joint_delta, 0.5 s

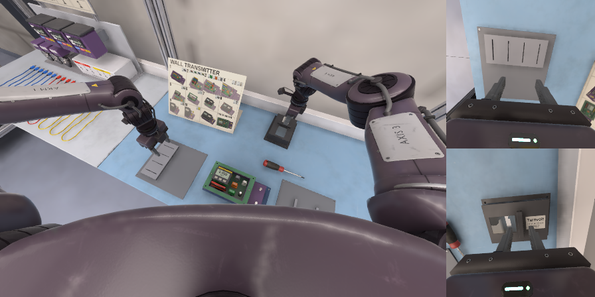R joints 87 21 -129 36 -61 30 -129, 639 -335 88, 0 0 -100, 88 -48 0, 34. L joints 104 53 -123 107 -66 1 28, 447 264 135, 0 0 -100, 91 -41 0, 64. Torso joints 864. Base. Head 0 60. Camera 124 1 692, 49 0 -87, 0 -100 0

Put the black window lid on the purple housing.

R443456471415537538503500 L500500500501500500500500 B500500500
